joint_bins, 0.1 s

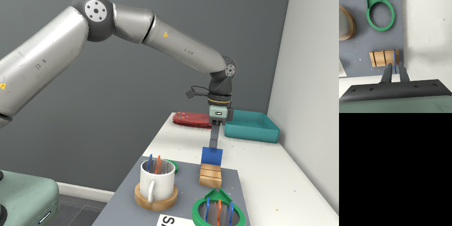R joints -47 40 -17 72 12 69 30, 534 373 949, 0 0 -100, 0 100 0, 18. Torso joints 447. Camera 495 -297 1200, -15 96 -25, 98 17 8

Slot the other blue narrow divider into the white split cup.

128 128 128 128 128 127 128 41 128
